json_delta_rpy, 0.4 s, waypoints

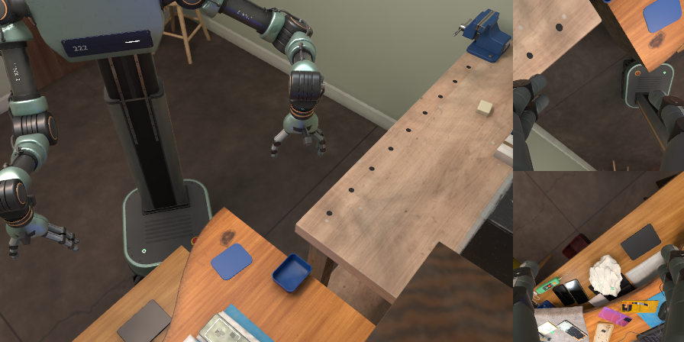R 544 -236 274, 0 0 -100, 0 100 0, 126, tips 0 -75 146, 12 74 147, -12 74 147. L 428 459 359, 0 0 -100, -8 -100 0, 110, tips 0 64 146, 12 -63 147, -12 -63 147. Camera 1198 181 1292, -61 13 -78, 21 98 0

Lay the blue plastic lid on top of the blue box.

{"right": {"position": {"x": 0.2, "y": 0.0, "z": -0.3}, "rotation": {"roll": 0.1, "pitch": 0.0, "yaw": 0.0}}, "left": {"position": {"x": 41.7, "y": -38.9, "z": -56.8}, "rotation": {"roll": -0.1, "pitch": -0.2, "yaw": -17.4}, "grip": 0.69, "thumb": {"thumb_x": 0.0, "thumb_y": -10.5, "thumb_z": 0.2}, "index": {"index_x": 0.0, "index_y": 14.9, "index_z": 0.1}, "middle": {"middle_x": 0.0, "middle_y": 14.9, "middle_z": 0.1}}}
